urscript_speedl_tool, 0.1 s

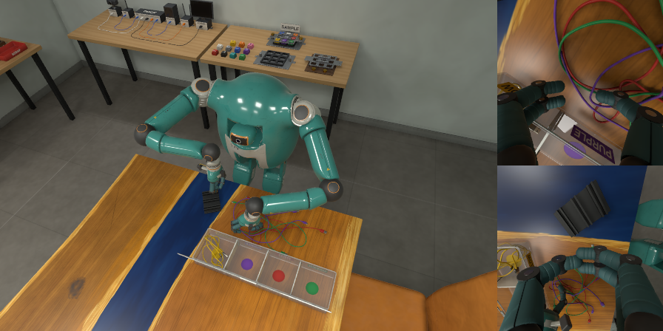R -184 1117 853, 0 100 0, 36 0 93, 0, tips 0 -5 129, 12 3 130, -12 4 130. L -66 1232 706, -21 97 12, 97 20 11, 41, tips 0 30 130, 12 -28 131, -12 -28 131. Base. Camera 2017, -3 75 66, 100 4 0

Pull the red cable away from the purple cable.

speedl(in_tool([0.000, 0.000, 0.000, 0.00, 0.00, 0.00]), a=5) # right
rq_move(255) # right
set_thumb([0.000, 0.000, 0.000]) # right
set_index([0.000, 0.000, 0.000]) # right
set_middle([0.000, 0.000, 0.000]) # right
speedl(in_tool([0.000, 0.000, 0.000, 0.00, 0.00, 0.00]), a=5) # left
rq_move(173) # left
set_thumb([0.000, 0.000, 0.000]) # left
set_index([0.000, 0.000, 0.000]) # left
set_middle([0.000, 0.000, 0.000]) # left
set_base([0.000, 0.000, 0.00])
